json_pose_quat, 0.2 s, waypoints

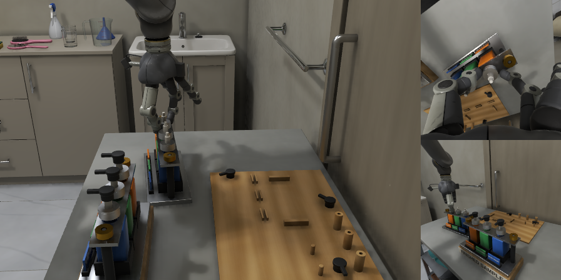R 413 412 130, 1 3 -100, 23 97 4, 37, tips 0 -31 176, 30 125 157, 0 29 178, -30 125 157. Camera 748 -539 537, -20 89 -42, 98 22 0
{"arm": {"position": [0.413, 0.412, 0.130], "rotation": [0.004, 0.116, 0.993, 0.018], "gripper": 0.037, "thumb": [0.000, -0.031, 0.176], "index": [0.030, 0.125, 0.157], "middle": [0.000, 0.029, 0.178], "ring": [-0.030, 0.125, 0.157]}}

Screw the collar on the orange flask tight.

{"arm": {"position": [0.414, 0.413, 0.130], "rotation": [0.005, 0.140, 0.990, 0.018], "gripper": 0.036, "thumb": [0.000, -0.029, 0.176], "middle": [0.000, 0.027, 0.178]}}
